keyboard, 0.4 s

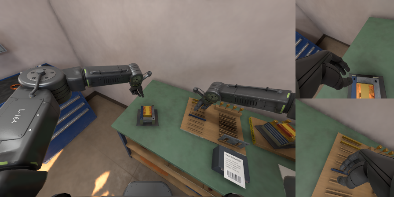R 306 498 388, -33 93 -14, 63 34 70, 14, tips 13 26 104, 19 53 105, 5 53 105, -9 34 55, -18 33 50. L -41 439 452, 36 92 -16, 53 -34 -78, 13, tips 13 -26 105, 20 -52 105, 5 -52 106, -8 -34 55, -18 -32 50. Base. Head 0 46. Camera 1461, 0 72 69, 100 0 0

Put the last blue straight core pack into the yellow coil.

R> d22 f1 s2 i6 q10 l10 L> d28 r2 w22 i6 e12 j7
